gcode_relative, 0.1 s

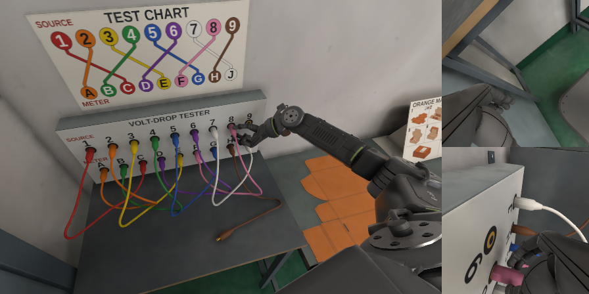R 584 -314 1079, 70 72 2, -8 10 -99, 22, tips 6 23 103, 20 55 105, 6 59 105, -9 35 47, -18 35 43. L 123 222 793, -34 7 -94, -94 4 34, 81, tips 13 10 103, 18 -89 104, 3 -90 105, -11 -90 102, -24 -88 86. Base. Head -26 47. Camera 123 -36 1574, 61 -30 -73, -43 -90 0

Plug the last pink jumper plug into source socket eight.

T1 G91 G1 X-1.3 Y0.9 Z-0.2 A0.0 B0.0 C0.0 S26.6
T1 M100 (thumb) 1.3 -0.1 0.2
T1 M100 (ring) 0.0 -0.4 1.9
T1 M100 (little) -0.5 0.2 1.9
